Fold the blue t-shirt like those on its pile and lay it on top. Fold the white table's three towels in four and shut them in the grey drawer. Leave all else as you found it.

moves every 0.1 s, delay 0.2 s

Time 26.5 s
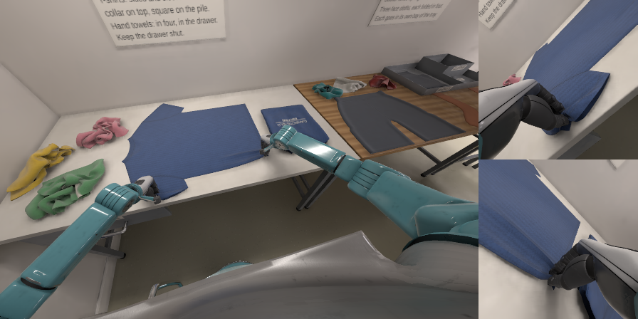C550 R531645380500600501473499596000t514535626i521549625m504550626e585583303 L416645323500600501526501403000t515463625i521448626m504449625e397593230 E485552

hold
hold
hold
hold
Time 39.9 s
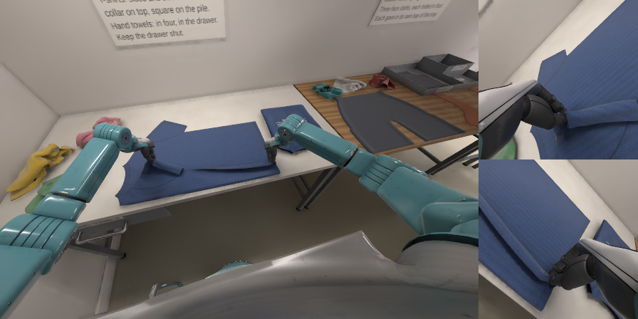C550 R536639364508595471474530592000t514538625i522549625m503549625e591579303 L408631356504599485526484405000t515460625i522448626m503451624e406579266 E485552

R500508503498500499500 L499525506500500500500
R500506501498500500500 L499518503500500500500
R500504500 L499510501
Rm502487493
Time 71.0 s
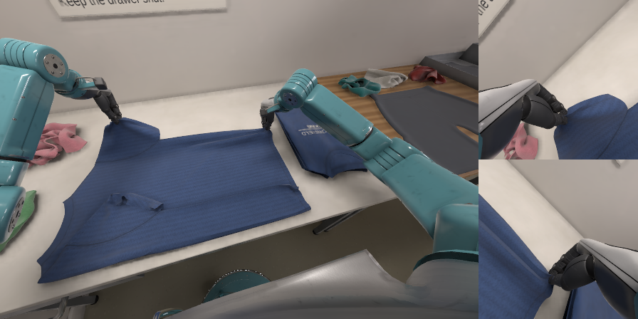C550 R526596370500600500473500596000t514538625i522549625m505548626e590570307 L400578357502600493527492404000t514461625i522449626m503451626e400557272 E485552

R503494489 L507486473498500499500
R503495489 L507489472497500499500
R503495488 L508490471497500499500
R503496488 L508491471497500499500
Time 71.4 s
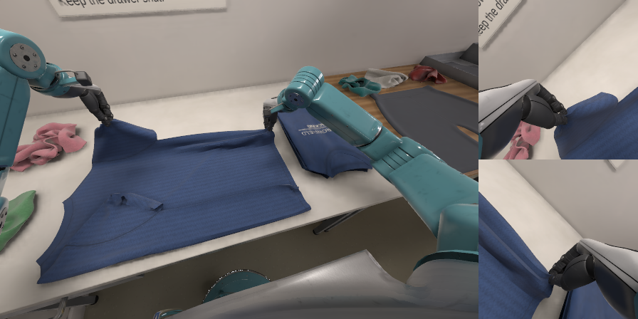C550 R527593366500600500473500596000t514538625i522549625m505548626e593568306 L403571345503599490527490404000t514461625i522449626m503451626e395558267 E485552

R503497488 L508493470e485497485
R504498488 L508494470498500499500e480490482
R503498487 L508496470497500499500e479487481
R503499487 L508498470497500499500e481487480
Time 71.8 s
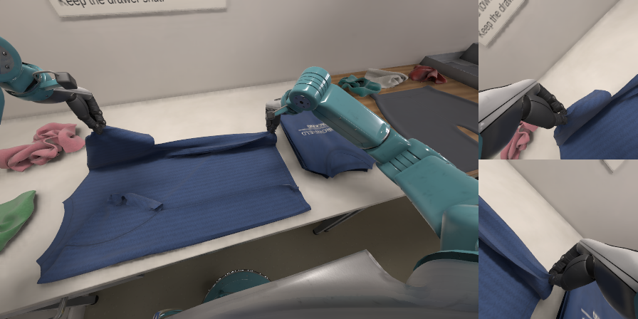C550 R528591361500600500473500596000t514538625i522549625m505548626e596568305 L407568333503599488527487405000t514461625i522449626m503451626e390559262 E485552

R504500488 L508501470497500499500e481487478
R504500488 L509502470e482485478
R503501488 L509503470498500499500e483485477
R503501488 L508504470497500498500e485485477
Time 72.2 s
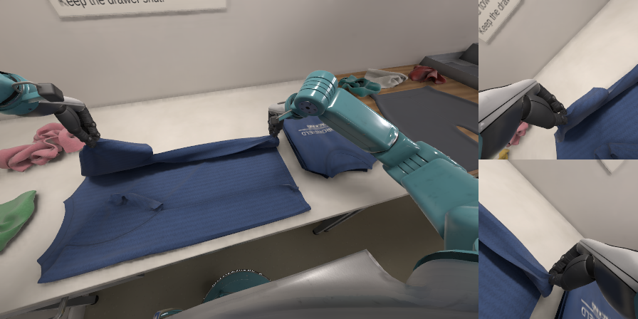C550 R530591355500600500473500596000t514538625i522549625m505548626e599568303 L410567320504599484527484405000t514461625i522449626m503451626e382554253 E485552

R503502488 L508505470e488491479
R503503488 L508507470497500499500e491497481
R503503488 L508510472
R504504488 L507512472498500499500
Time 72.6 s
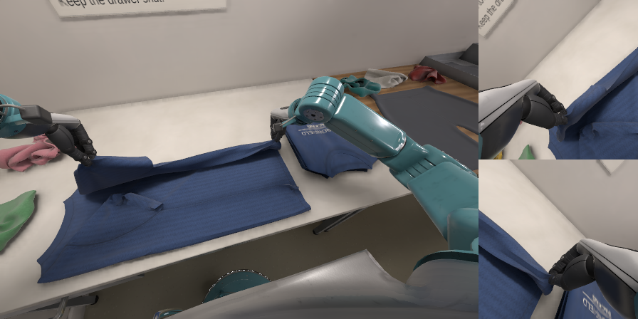C550 R531591351500600500473500596000t514538625i522549625m505548626e602568301 L413569309505598482527482406000t514461625i522449626m503451626e376548243 E485552

R503506489 L507514473497500499500
R503506490 L507516474497500499500
R503507490 L507518475497500499500
R503507490 L506520476
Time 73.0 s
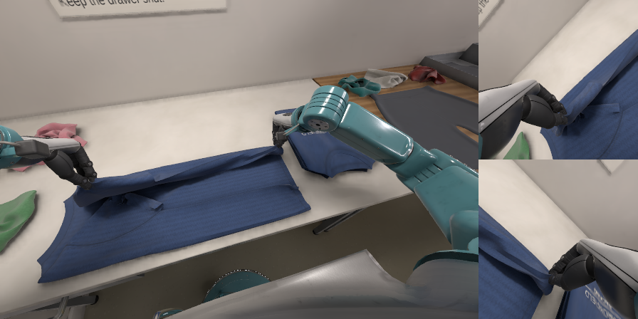C550 R533593346500600500473500596000t514538625i522549625m505548626e605569298 L417574296506598479527478406000t514461625i522449626m503451626e373549235 E485552

R502508491 L506523478498500499500
R502509492 L506525481497500499500
R502510493 L504526484497500499500
R501511495 L503527487497500499500
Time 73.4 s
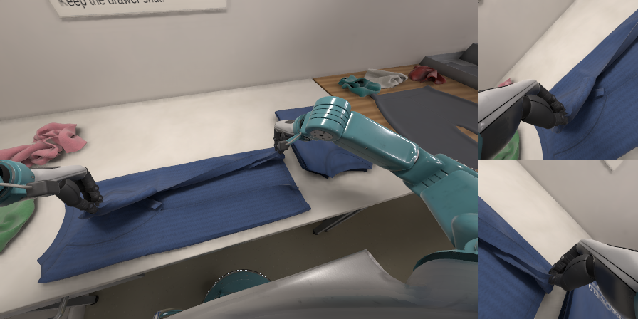C550 R534597341500600500473500596000t514538625i522549625m505548626e607569295 L420584285507597476527475407000t514461625i522449626m503451626e371550226 E485552

R501512496 L503529490
R501511497 L502529493498500500500
R501509498 L501525495498500500500
R501507499 L501519497
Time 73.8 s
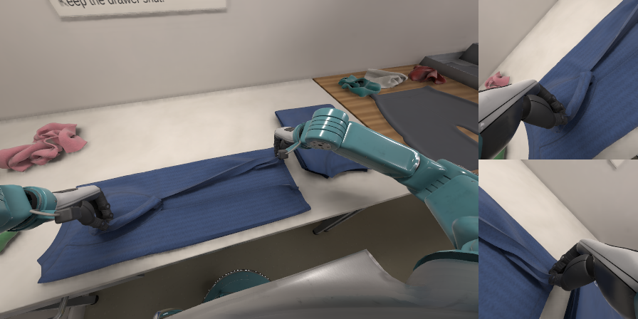C550 R534601339500600500473500596000t514538625i522549625m505548626e609571293 L422596280508596472526471408000t514461625i522449626m503451626e371552221 E485552

R500505499 L500510499499500499500
L500503500
R500500500 L500500500500500500500
hold
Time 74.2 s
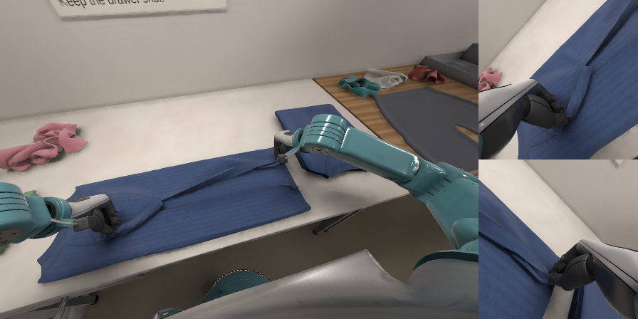C550 R535604339500600500473500596000t514538625i522549625m505548626e609571291 L422602279509595470526469409000t514461625i522449626m503451626e372554219 E485552

hold
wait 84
Rt505536481i496477487m501487492 Lt506461479i496524487m502514492
Rt503522490i498489494m500498496 Lt504476489i498512494m501503496
Rt501497498i499512500m500511498 Lt502504498i499487501m501487500
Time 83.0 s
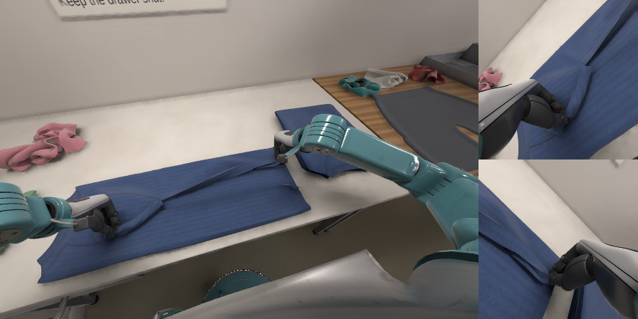C550 R535604339500600500473500596000t514538625i522549625m505548626e609571291 L422602279509595470526469408000t514461625i522449626m503451626e372554219 E485552

Rt501479500i500524501m500530502 Lt501522499i500477500m501476500
Rt501475500i499526499m500527500 Lt501526500i499477500m501473500
Ri500521500m500520500 Lt500523500i499480498m500481499
Rt500491500i500509499m500506498 Lt500509500i499491499
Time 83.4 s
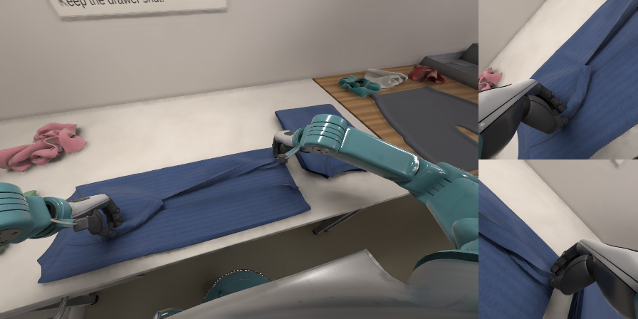C550 R535604339500600500473500596020t515530624i521564626m504566626e609571291 L422602279509595470526469408019t516469624i522435626m504436626e372554219 E485552

Rt500499500i500502500m500501500 Li500497500m500498500
hold
hold
hold
hold
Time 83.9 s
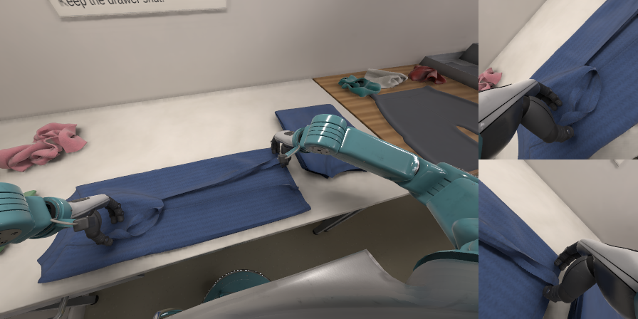C550 R535604339500600500473500596047t515516624i521578625m504578625e609571291 L422602279509595470526469408047t515484624i521422625m504422625e372554219 E485552

hold
R500499500 L500499500
hold
R500498500 L500499500
R500498500 L500498501
R500496500 L500496502
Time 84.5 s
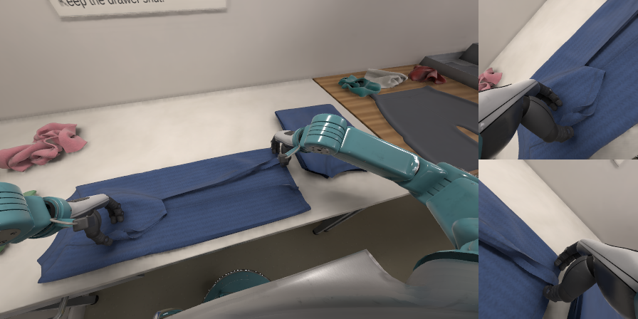C550 R535603339500600500473500596046t515516624i521577625m504578625e609571291 L422602279509595470526469408047t515484624i521423626m504422625e372554219 E485552

R500494500 L499494503
R500492500500499500500 L499492504500502500500
R500489500500498500500 L500489507500504500500
R500482501500496500500 L502481514500509500500
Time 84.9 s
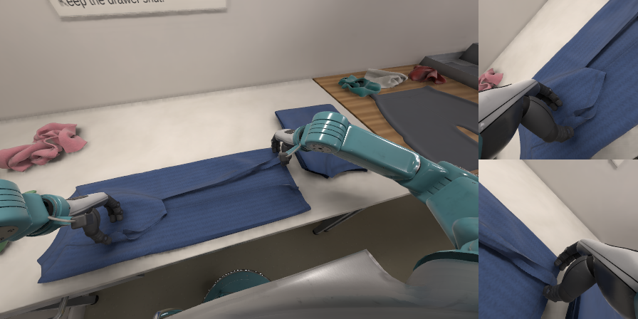C550 R535602339500600500473500596046t515516624i521577625m504578625e609571292 L422600279509595470526469408047t515484624i521423626m504422625e372554220 E485552

R499476502500493500500 L504474521500513500500
R499475503500492500500 L509472524500514500500
R499479503500491500500 L514476522500515500500
R499488503500489500500 L519485515501515500500
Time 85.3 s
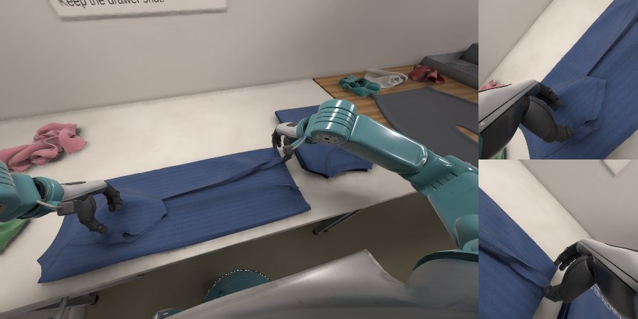C550 R535596339500600500469500595046t515516624i521577625m504578625e610568294 L422594284506595470517469406047t515484624i521423626m504422625e372554226 E485552

R499495504500487500500 L523493509502514499500
R499499504500485500500 L528498507503514499500
R499500505500484501500 L534499507504515499500
R499500506500484501500 L539499508504515498500
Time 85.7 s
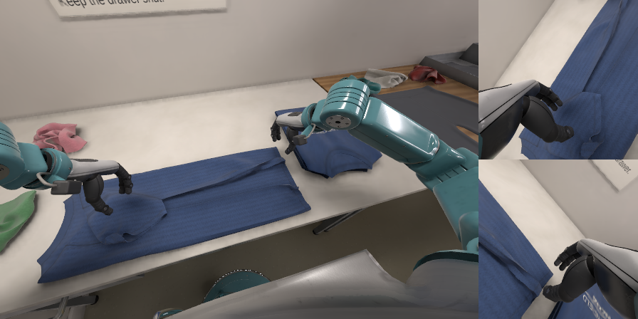C550 R534589340500600500452500588046t515516624i521577625m504578625e611564295 L430586292499596471494471405047t515484624i521423626m504422625e376556238 E485552

R499500506500484500500 L543499509503514498500
R498500506500484500500 L546499510503514499500
R499500506500485500500 L548499509503514499500
R499499505500485500500 L549499509503515498500
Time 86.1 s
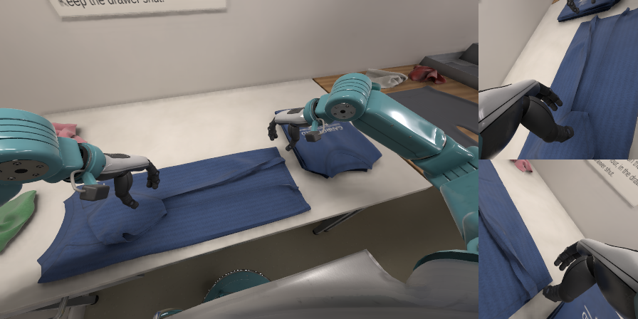C550 R534589343500600501433500574046t515516624i521577625m504578625e612563294 L445585296495597476473476407047t515484624i521423626m504422625e383560250 E485552

R498500505500484500500 L549499509504515498500
R498500505500484500500 L549499509504514498500
R499500505500484500500 L549499509504514498500
R499500504500484500500 L547500508503514498500
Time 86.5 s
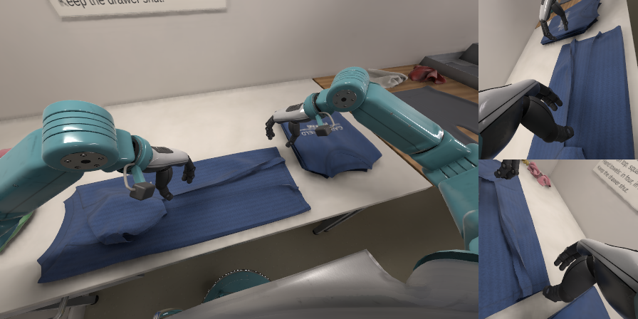C550 R533588345500600500418500557046t515516624i521577625m504578625e611562296 L466585300492598482453480414047t515484624i521423626m504422625e396563265 E485552

R499500503500485500500 L544500507503514498500
R499500503500486500500 L541500505503513498500
R500501502500487500500 L539501504503512498500
R500502502500488500500 L539502503502511497500
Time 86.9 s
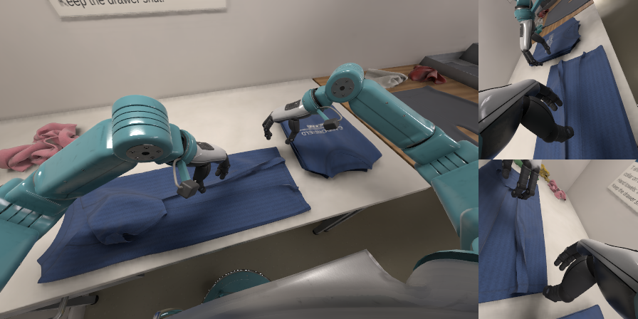C550 R532588347500600500407500536046t515516624i521577625m504578625e609562298 L486585304491599488436485425047t515484624i521423626m504422625e410563276 E485552

R500502502500488500500 L539503501502511497500
R500503502500488500500 L539505499502511497500
R500504501500488500500 L539505498502511497500
R500504501500488500500 L539506497501511497500
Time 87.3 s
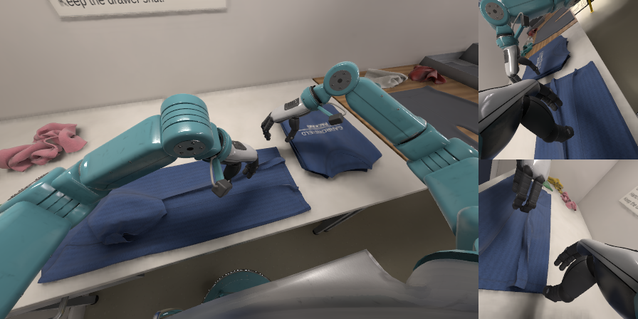C550 R532589348500600500402500518046t515516624i521577625m504578625e606563300 L503586306492599493424489436047t515484624i521423626m504422625e423564281 E485552

R500504502500488500500 L539507496501511497500e523494507
R500505502500488499500 L538508494502511497500e519485509
R500506502500489499500 L538508494502511497500e518480510
R500506501500489500500 L538509493502511497500e520480509
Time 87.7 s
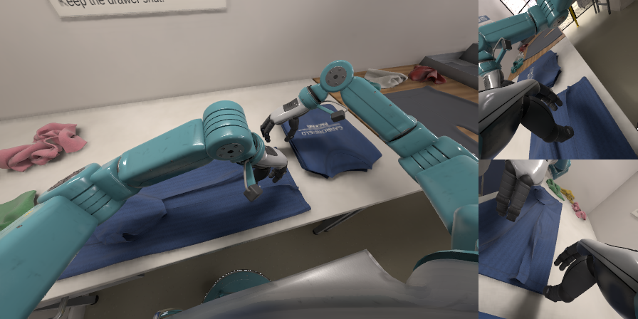C550 R532591348499600500400499500046t515516624i521577625m504578625e603564302 L520588305495600496414493450047t515484624i521423626m504422625e434563284 E485552

R500506501500488500500 L538510492501510497500e522480507
R500506501500488500500 L537510491501510497500e524481505
R500505500500489500500 L533509492502510497500e523483503
R501503500 L520505495501506498500e514490501
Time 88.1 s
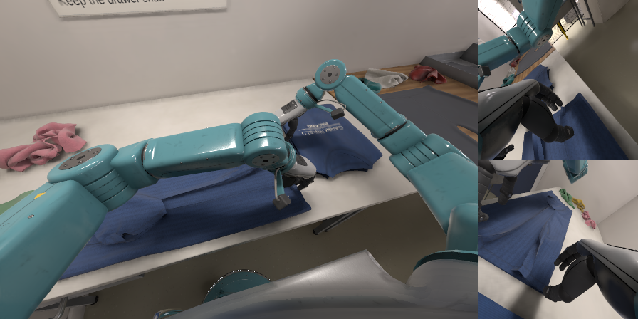C550 R532593349500600500401500483046t515516624i521577625m504578625e600564305 L536592302497600499407497464047t515484624i521423626m504422625e443554288 E485552

R500501500500498500500 Le504496500
hold
hold
R500502500 L500502500
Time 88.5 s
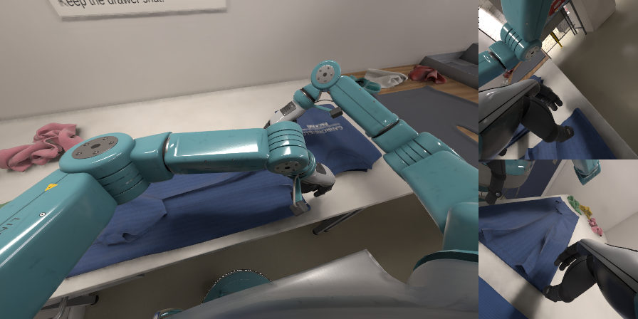C550 R532595349500600500404500473046t515516624i521577625m504578625e598565306 L545595300500600500404500473047t515484624i521423626m504422625e450550289 E485552

R500510499499500502500 L500510499500500501500
R499518499499500504500 L500519499
R499520499499500505500 L501520499499500502500
R500517499499500505500 L501517499499500502500
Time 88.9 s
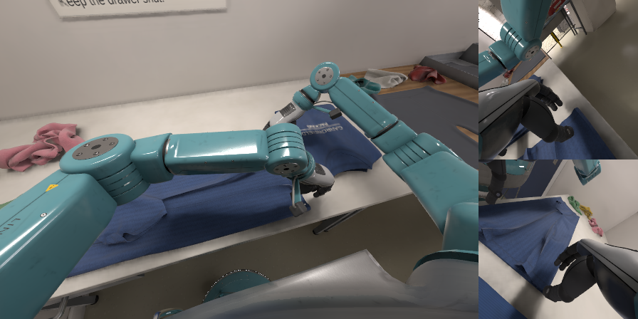C550 R532596349499600500404499473046t515516624i521577625m504578625e598565305 L545596300499600500404499473047t515484624i521423626m504422625e450551289 E485552

R500513499499500504500 L501513499
R500510500 L500510500
R500507500 L500507500
R500506500 L499505501e501508498
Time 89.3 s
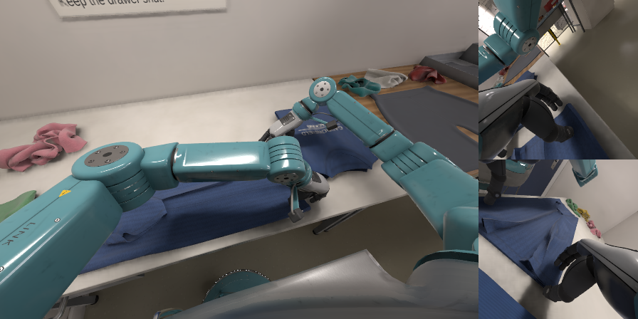C550 R532604348492600498404492473046t515516624i521577625m504578625e598569303 L546604300497600499404497473047t515484624i521423626m504422625e451554287 E485552

R500504500 L500504501e501510497
R500503500 L500503500e501509497
Le501505499
hold
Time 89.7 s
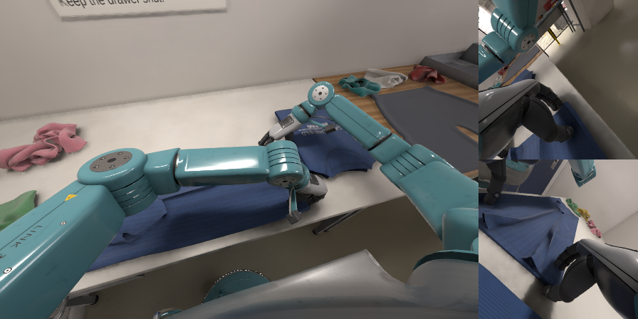C550 R532606348491600498404491473046t515516624i521577625m504578625e598570302 L546606300497600499404497473047t516484624i521423626m504422625e452557287 E485552

Lt500499500
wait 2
Rt500505500i500496500m500495500 Lt500495500i500505500m500505500
hold
Ri500496500m500495500 Lt500495500i500506500m500505500
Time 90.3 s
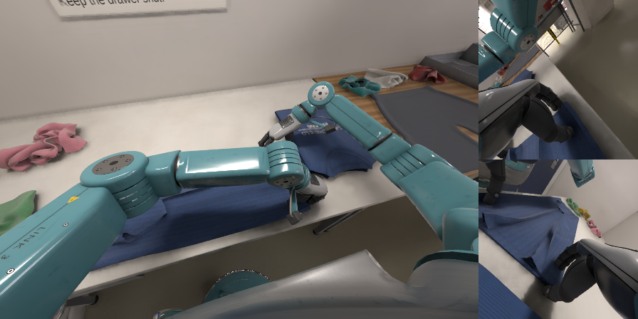C550 R532606348492600498404491473046t515516624i521577625m504578625e598570302 L546606300497600499404497473047t515484624i521423626m504422625e452558286 E485552

Rt500504500i500496500m500495500 L500501501500500500500t500495500i500506500m500505500
Rt500504500i500496500m500495500 Li500506500m500505500
Ri500496500m500494500 Lt500495500i500506500m500505500
Rt500504500i500496500m500494500 Lt500495500i500506500m500505500
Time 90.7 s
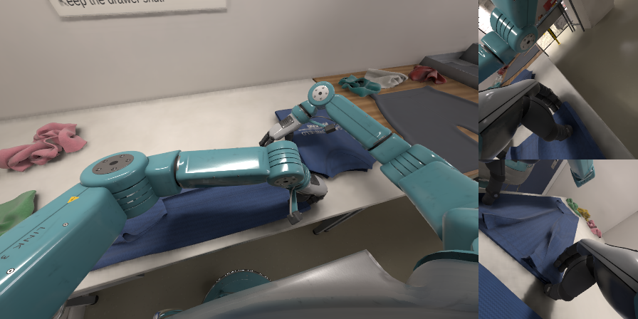C550 R532606348492600498404492473038t515520624i521573625m504572626e598570302 L546606300497600499404497473038t515481624i521429626m504428625e452558286 E485552

Rt500504500i500496500m500494500 Lt500494500i500506500m500505500
Rt500504500i500496500m500494500 Lt500494500i500506500m500505500
Rt500504500i500495500m500494500 Lt501493500i500506500m500505500
Rt500505500i500495500m500494500 L500502500t501493500i500506500m500506500
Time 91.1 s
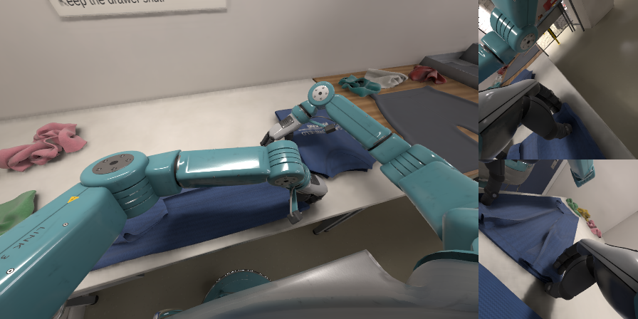C550 R532606348492600498404491473029t515523624i521569625m504565626e598570302 L546606300497600499404496473028t515478625i521436626m505434626e452558286 E485552

Rt500505500i500495500m500494499 Lt501493500i500507500m500506500
Rt500505500i500495500m500494499 Lt500492499i500507499m500506499
Rt500505500i500495500m500494499 Lt500492499i500508499m500506499
Rt500506500i500494500m500494500 Lt501491499i500507499m500505500
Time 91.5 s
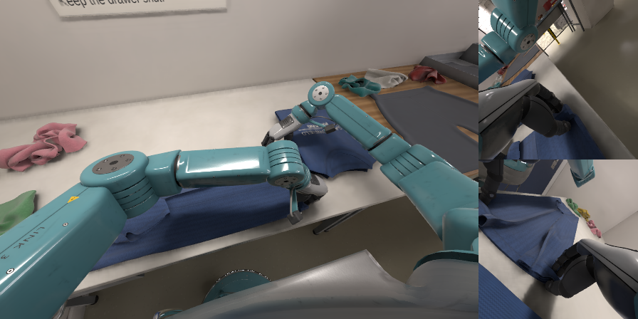C550 R532606348491600498404491473020t515527625i521564625m504559626e598570302 L546606300497600499404497473017t515473625i521443626m505441626e452558286 E485552

Rt500506500i500494500m500495500 Lt501497499i500506499m500505500
Rt500507500i500493500m500494500 Li499506498m500505500
Rt500507499i500493499m500493499 Lm500506499
Rt500508499i500492499 Lm500506500
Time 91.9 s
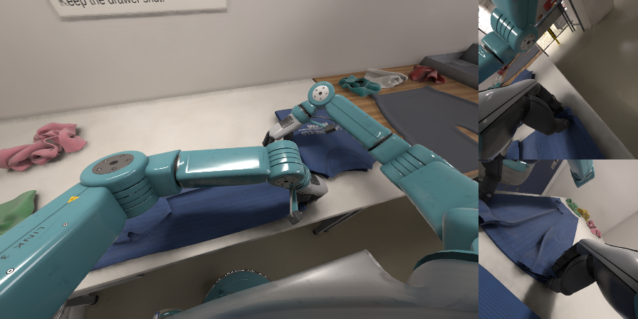C550 R532606348491600498404491473011t515531625i521559626m504554626e598570302 L546606300497600499404497473007t514470625i522449626m505446626e452558286 E485552

Rt500504499i500492499m501497499 Lt501489497i499505498m500502498
Rt502518494i499488495m501493496 Lt503475492i498514494m500505496
Rt503533487i498479490m501488493 Lt505463485i497522489m500509493
Rt505543479i497474486m501484491 Lt505462482i497524487m501510494
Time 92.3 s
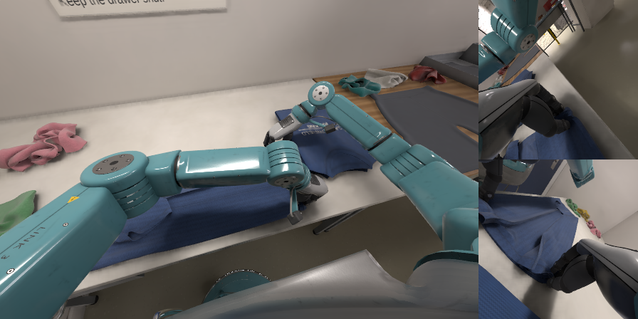C550 R531606348491600498404491473007t515532626i521555627m503551627e598570302 L546606300497600499404497473006t514471625i521451625m504451626e452558286 E485552

Lt505461482i495523487m501511494
Lt505461481i496525486
hold
hold
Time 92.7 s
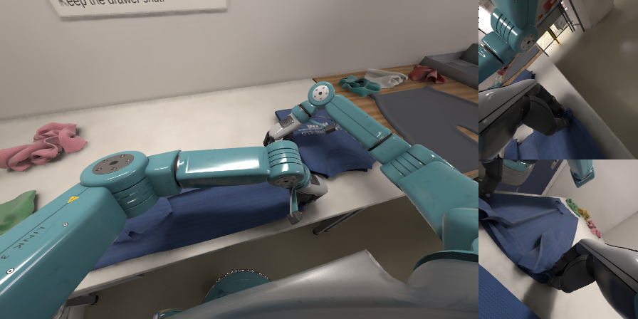C550 R532606348491600498404491473003t514534625i521552625m504551627e598570302 L546606300497600499404497473001t514468624i521452625m504452624e452558286 E485552

hold
hold
R499496499500500498500m500483491 L498495500m498511494
R496488499500500497500 L495487499500500499500
R492478498501500496500e498488508 L492478498501500498500
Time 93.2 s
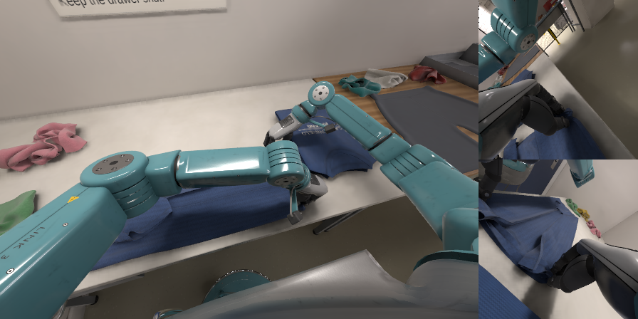C550 R532606348491600498404491473003t515534625i521552625m505552627e598570302 L546606300497600499404497473001t515468624i521452625m507452624e452558286 E485552

R488471497501500495500 L489472497501500498500t505461481
R487469497501500495500 L487469497e484483505
R485470496501500497500 L486470496500500499500e483473507
R484470496 L484471496e481463507
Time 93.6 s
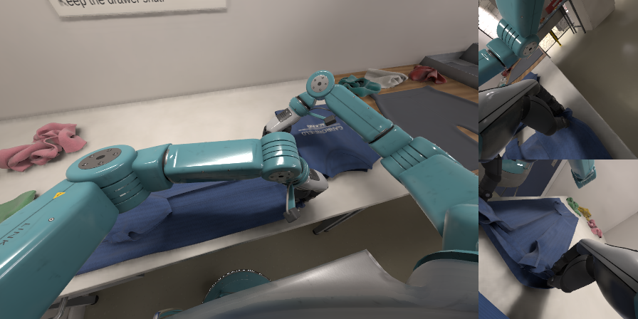C550 R529598347497600499404497473003t515534625i521551625m505552627e597566305 L542598299499600500404499473001t515468624i521452625m506452624e448555288 E485552

R482471495 L482471495e481464505
R481472495 L481471495e480465502
R479473495 L480473495e480470500
R479475494 L479476494e479478498
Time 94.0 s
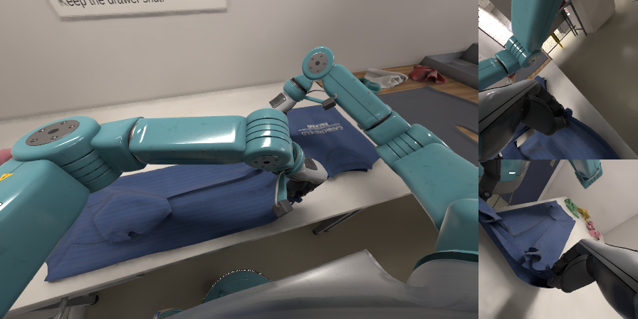C550 R523586346500600500404500473003t515534625i521551625m505552627e592562310 L537587297500600501404500472001t515468624i521452625m506452624e440542290 E485552

R477478494 L478478493e478486497
R476480494 L476479494e477490496
R474481493 L474481494e475490494
R472482492 L472483493
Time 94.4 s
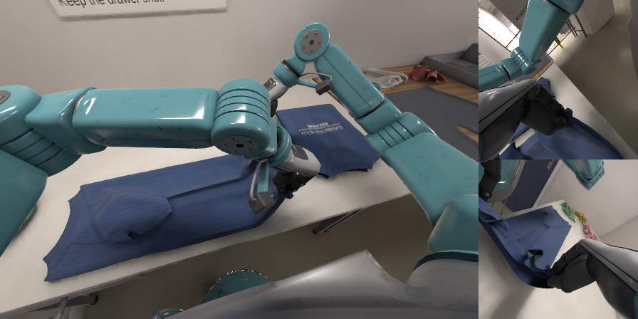C550 R514575343500600500404500473003t515534625i521551625m505552627e586558315 L528575295500600501404500472001t515468624i521452625m506452624e431532289 E485552

R472484492 L472485492
R476489494 L476489493
R483493496 L483492495
R491496498 L491496498
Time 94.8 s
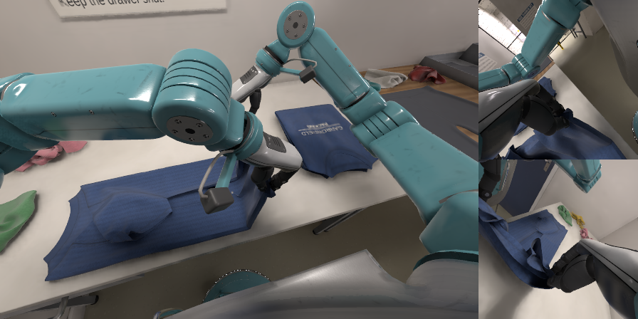C550 R503568340500600500404500473003t515534625i521551625m505552627e576554319 L517568292500600501404500473001t515468624i521452625m506452624e420528286 E485552

R497499499
L500500500
hold
hold
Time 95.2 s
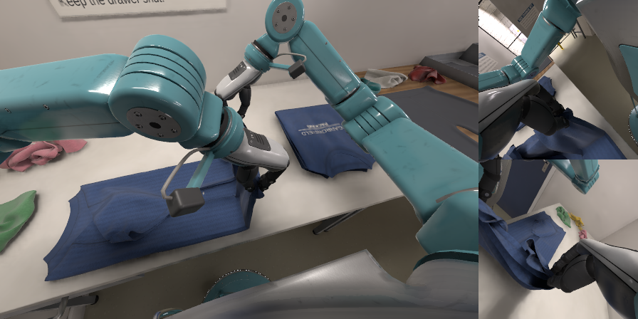C550 R497565339500600500404500473003t515534625i521551625m505552627e572553320 L510565290500600501404500473001t515468624i521452625m506452624e415528284 E485552

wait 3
B499501500
B499508500
B500521500
B501535500
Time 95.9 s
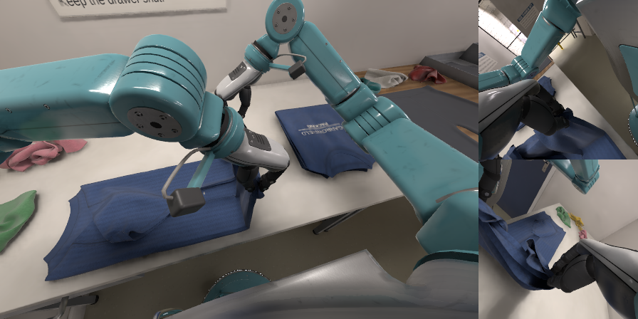C550 R497565338500600500404500473003t515534625i521551625m505552627e573553319 L511565290500600500404500473001t515468624i521452625m506452624e415528284 E485552

R497500500500500499500 B501546500
B501554500
B501557500
B500556500
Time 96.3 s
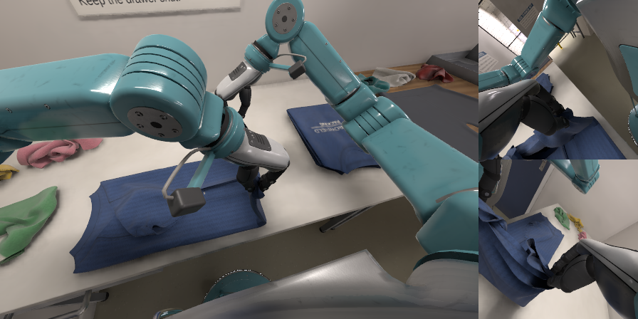C550 R497565339500600500404500473003t515534625i521551625m505552627e575553320 L511565290500600500404500473001t515468624i521452625m506452624e418528285 E485552

B500551500
B500542500
R501500500 B501530500
B501515500
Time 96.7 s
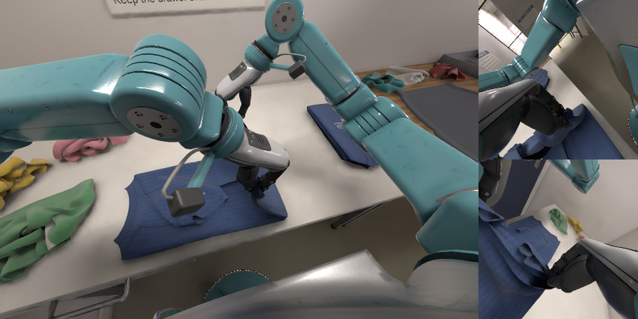C550 R497565339500600500404500473003t515534625i521551625m505552627e575553320 L511565290500600500404500473001t515468624i521452625m506452624e418528285 E485552

hold
hold
L501500500
hold
